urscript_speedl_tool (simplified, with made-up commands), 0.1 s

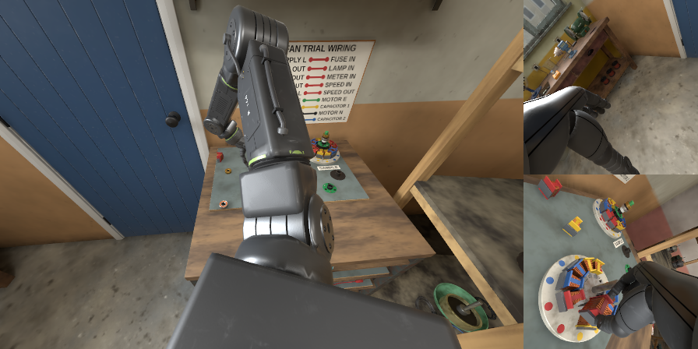R -35 443 536, 9 97 -24, 95 -1 30, 14, tips 13 21 104, 13 58 105, 6 37 53, -8 35 47, -18 35 43. L -504 341 -221, 0 100 0, 97 0 -26, 81, tips 13 10 103, 18 -89 104, 3 -90 105, -11 -90 102, -24 -88 86. Base. Head -75 43. Camera 1406, 0 68 73, 100 0 0

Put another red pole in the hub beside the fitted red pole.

right: speedl(in_tool([0.001, 0.000, 0.008, 0.00, 0.00, 0.00]), a=5)
right: rq_move(255)
right: set_thumb([0.000, 0.000, 0.000])
right: set_index([0.000, 0.000, 0.000])
right: set_middle([0.000, 0.000, 0.000])
right: set_ring([0.000, 0.000, 0.000])
right: set_little([0.000, 0.000, 0.000])
left: speedl(in_tool([0.002, 0.003, -0.002, 0.00, 0.00, 0.00]), a=5)
left: rq_move(0)
left: set_thumb([0.000, 0.000, 0.000])
left: set_index([0.000, 0.000, 0.000])
left: set_middle([0.000, 0.000, 0.000])
left: set_ring([0.000, 0.000, 0.000])
left: set_little([0.000, 0.000, 0.000])
set_base([0.000, 0.000, 0.00])
set_head([0.00, 0.00])
